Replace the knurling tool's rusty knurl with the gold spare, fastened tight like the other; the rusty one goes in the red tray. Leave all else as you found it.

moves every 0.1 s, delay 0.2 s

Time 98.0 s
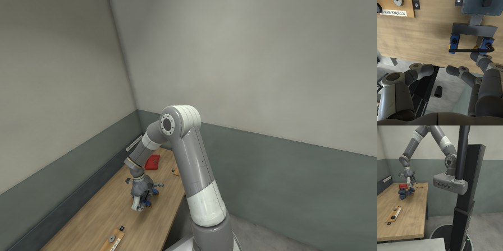C534 R437693337509596475534521592026t500474657i530578678m500524661r470626655e492553331

R504501540i500502501
R523500532i500502501
R535500519i500504500
R539500499i500506499
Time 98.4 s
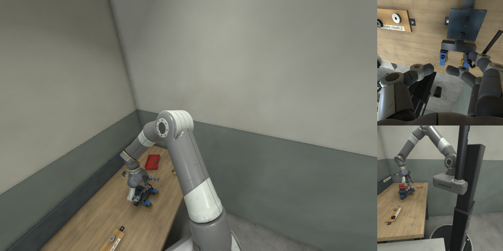C534 R431693352509596474534521592027t500473660i530576679m500524661r470626655e490559337

R535500482i500507498
R521499468i500506497e511484486
R504499460i500502498e502488486
R484500464e490496490
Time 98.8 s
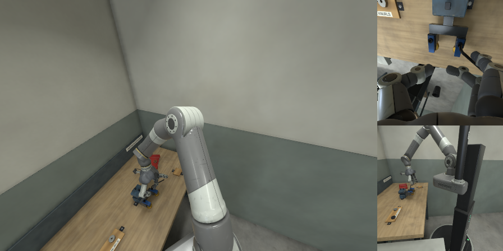C534 R446693349508596475534521592026t500474658i530582678m500524661r470626655e498553333

R469501475i500494501
R461501493i500489503
R461500510i500488503
R470500525i500491503
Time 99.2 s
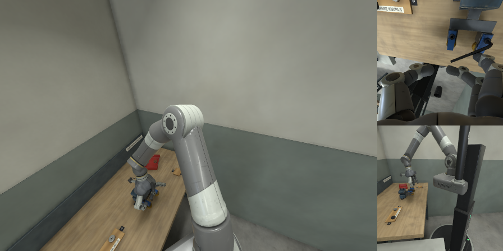C534 R440693337509596475534521592026t500474657i530583676m500524661r470626655e494552330

R483500534i500498501
R496500535i500504500
R504500528i500509498
R505500515i500513497
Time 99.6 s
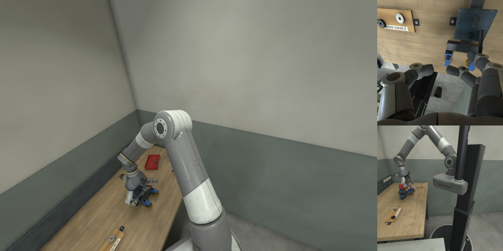C534 R427693348509596474534521592026t500474661i530572680m500524661r470626655e487560336

R502500505
Ri500502499
Ri500497501
R501500501i500495501
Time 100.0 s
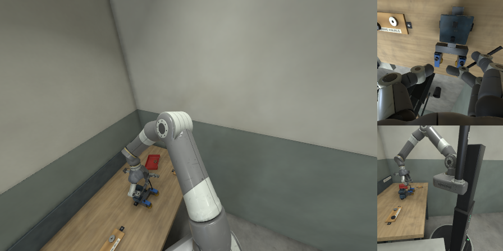C534 R428693353509596474534521591026t500474658i530584677m500524661r470626655e487561337

R504500506
R509501511
R515501513i500499500e510501506
R519500512e513499505
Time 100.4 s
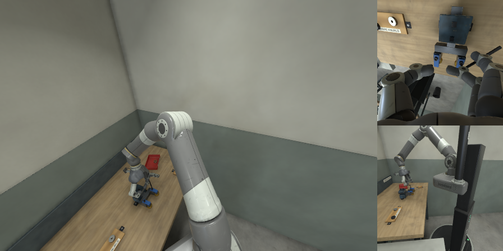C534 R429693355509596475534521592026t500474657i530579678m500524661r470626655e488561338

R523500509e513496502
R525500504e514493499
R525500498i500501500
R524500492i500502500
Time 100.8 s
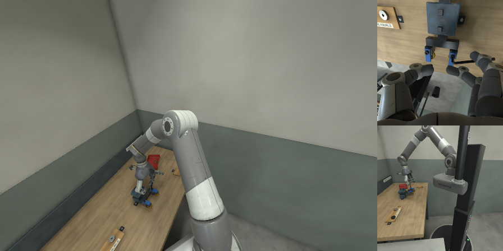C534 R438694360509596475534521592026t500474658i530578678m500524661r470626655e494559339

R522499487
R519500482
R516500479
R513500477i500497500
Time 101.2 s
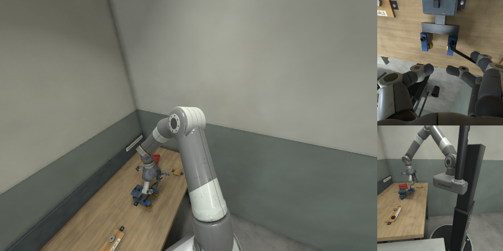C534 R448694356508596475534521592027t500474659i530580678m500524661r470626655e499555336

R508499476i500493501
R504499477i500489503
R501499480
R500499482i500487504
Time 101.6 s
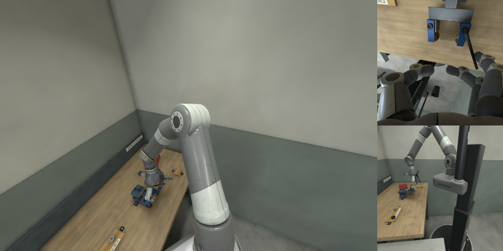C534 R452694347508597475533521592026t500474657i530587676m500524661r470626655e501551331

R499499484i500486504
R498499486i500485504
hold
hold
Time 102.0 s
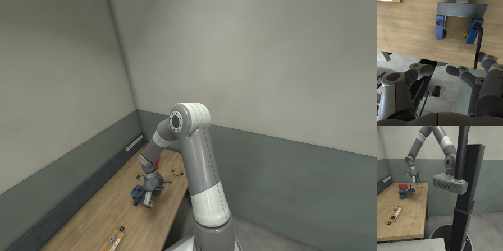C534 R452694342508597475533521592026t500474658i530593674m500524661r470626655e500550329

hold
R502499500
R503499506
R503498511i500483505e504503506
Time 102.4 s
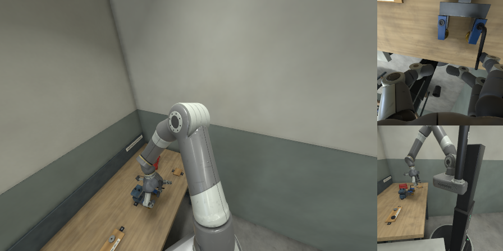C534 R452694341508596475534521592026t500474658i530594673m500524661r470626655e500550329

R501495514i500487504e505503505
R499488512
R498483510i500493502
R499484505504500500500i500495501
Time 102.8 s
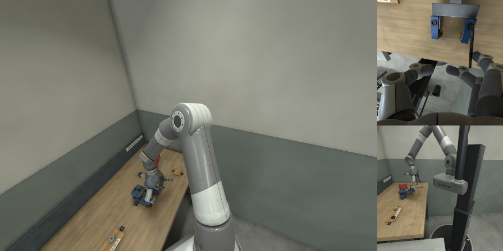C534 R452691348509596474534521591026t500474658i530579678m500524661r470626655e502550331

R500489502508499500500
R501495500517497499500
R501499500525495499500
R499501499525495499500
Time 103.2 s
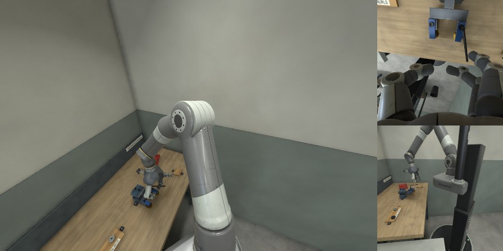C534 R452687350509598484533513593026t500474660i530574679m500524661r470626655e502547326

R498502500522496499500
R498504502520497499500
R496504503519497500500
R492503503519497500500
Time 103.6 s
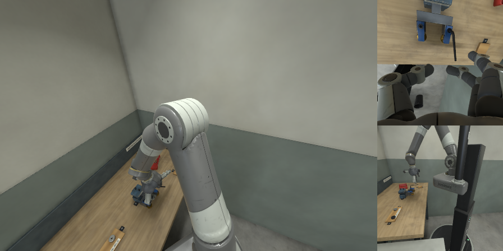C534 R452688351510597523527475593026t500474658i530574679m500524661r470626655e493539307

R489504504519497499500
R488505506519497498500e469509489
R488505506521496498500e464514491
R487506505524496499500
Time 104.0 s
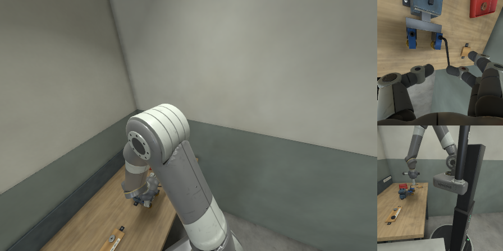C534 R448689354510587549522451584026t500474658i530574679m500524661r470626655e482541300

R485506503526496499500
R490507500527496498500
R498508498528496498500
R506508497528496498500
